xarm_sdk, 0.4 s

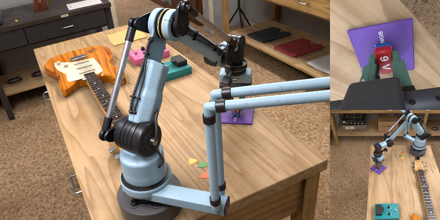R 426 -125 41, 0 0 -100, 11 -99 0, 25. Camera -552 -341 662, 77 37 -52, 36 -92 -13
arm.set_servo_cartesian([426.0, -124.7, 40.9, -179.7, -0.2, 6.0])
arm.set_gripper_position(224)

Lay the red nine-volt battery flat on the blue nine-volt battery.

arm.set_servo_cartesian([426.0, -124.7, 40.8, -179.7, -0.1, 6.0])
arm.set_gripper_position(450)
